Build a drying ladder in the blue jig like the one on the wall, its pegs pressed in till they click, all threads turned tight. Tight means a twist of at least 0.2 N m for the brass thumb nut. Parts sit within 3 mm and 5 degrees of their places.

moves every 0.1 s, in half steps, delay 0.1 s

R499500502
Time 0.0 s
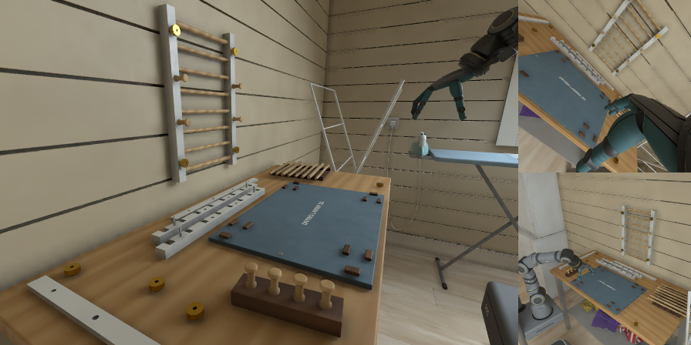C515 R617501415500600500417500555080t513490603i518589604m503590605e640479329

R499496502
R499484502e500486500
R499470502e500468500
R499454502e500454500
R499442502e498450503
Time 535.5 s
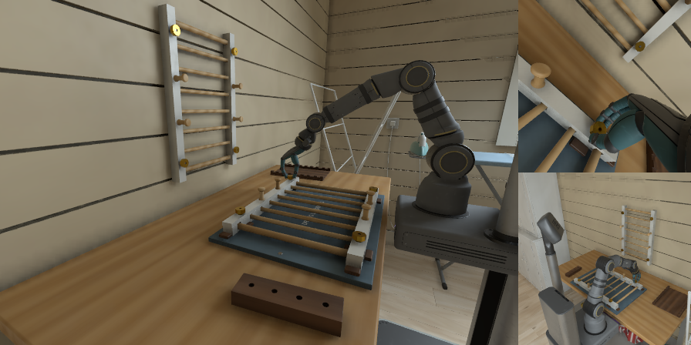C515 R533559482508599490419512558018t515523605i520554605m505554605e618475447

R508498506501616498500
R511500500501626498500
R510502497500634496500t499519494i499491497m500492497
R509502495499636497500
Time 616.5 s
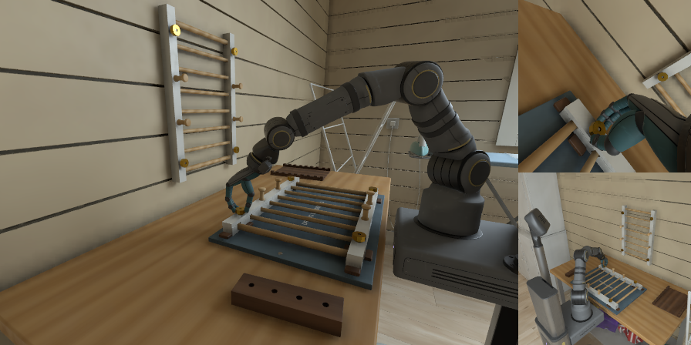C515 R491560403505600497407506537017t513523604i519554605m505552604e587484396

hold
hold
hold
R500498500499510502500
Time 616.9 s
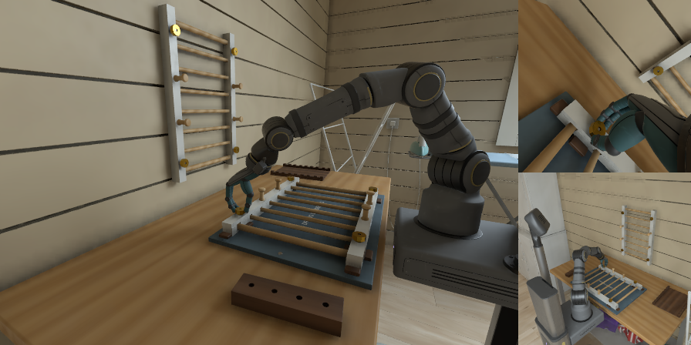C515 R491560403506600497411506545017t512523604i519554605m505552604e587485394

R500498500499518502500
R501498498500522500500
R500498500500522500500
R500498500500516500500t511524491m499488495
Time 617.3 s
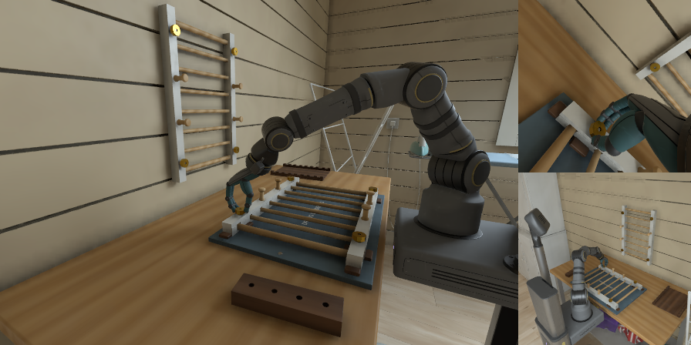C515 R491560403505600496415506552017t510523604i519554605m505552604e586485392

hold
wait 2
Rt507512497i499494499m500494498
Rt499500500i500499500m501500500
Rt500499500i500501500m500501500
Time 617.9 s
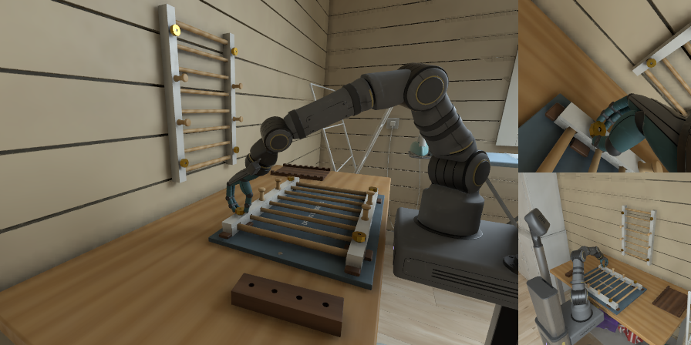C515 R491560403504600496418506557018t509523604i519554605m504553605e586486391

Rt501499500i500502500m500502500
Rt502498500i500503500m500502500
Rt502498500i500503500m500502500
Rt503496500i500504500m500506500
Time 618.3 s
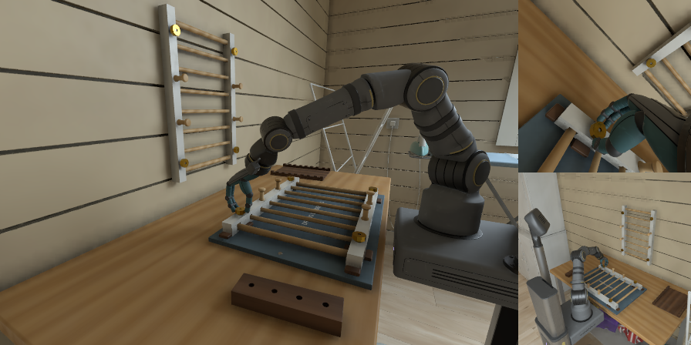C515 R490560402504600496419506558023t508520604i520556605m504555605e586486391

Rt503497501
Ri500503500m501504500
Rt502500500
Rt501501500
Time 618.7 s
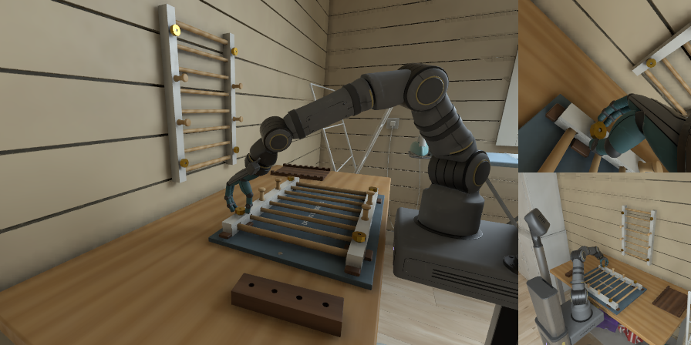C515 R490560402504600496419506558031t511517604i520560605m505561605e586486391

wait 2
R501478503t500494500i500506500m500506500
R504452502t500488500i500512500m500511500
R519418501t501484500i500516500m500516500
R541398500t501485500i500514500m500514500
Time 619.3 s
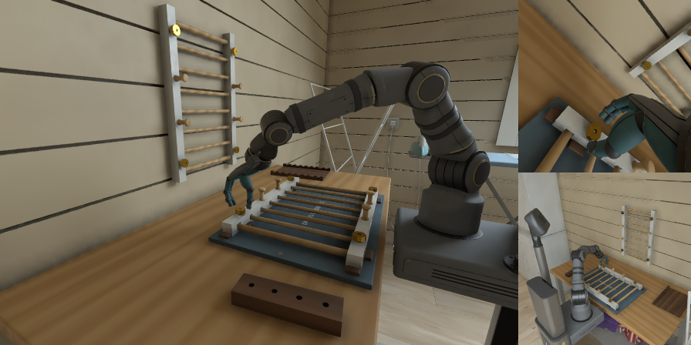C515 R491555402505600496419506558046t512510604i520569605m505569605e587485391

R578406500
R606430501t500495500
R602460499499500497500m500502500
R578478500
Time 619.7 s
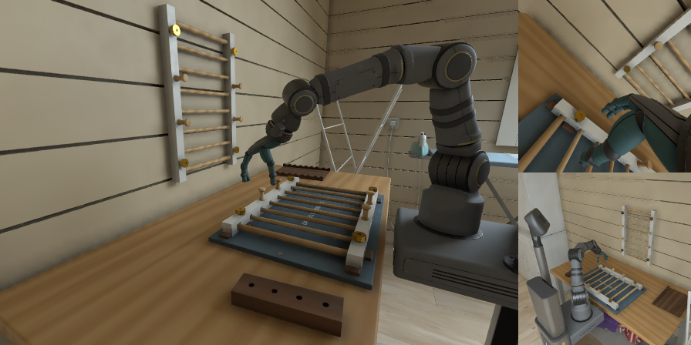C515 R505539402504600496419505558069t513498604i520580605m505580605e601476395

R543492501
hold
hold
hold
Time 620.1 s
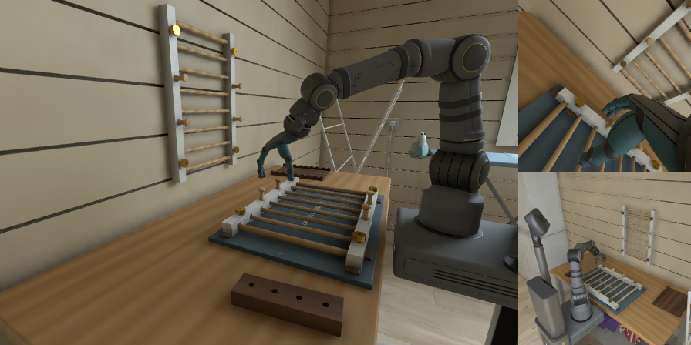C515 R513538402505600496419506558070t513498605i520580605m505581605e610471398

hold
hold
hold
hold
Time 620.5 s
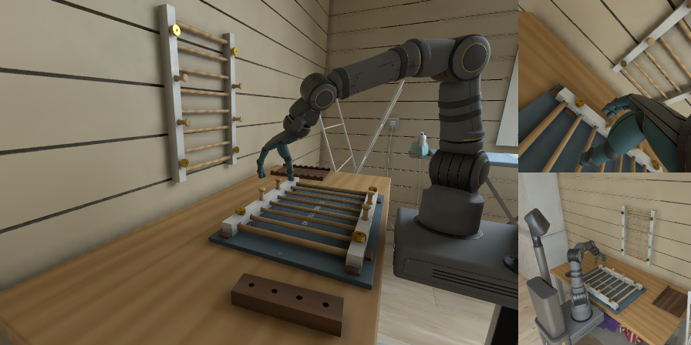C515 R513538402505600496419507558070t513498605i520580605m505581605e610471398

hold
hold
hold
hold
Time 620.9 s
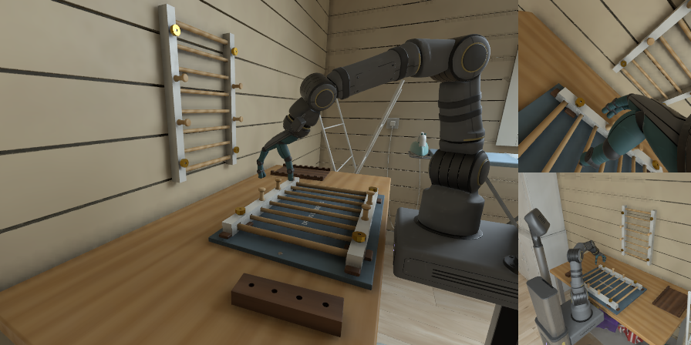C515 R513538402505600496419507558070t513498605i520580605m505581605e610471398

done
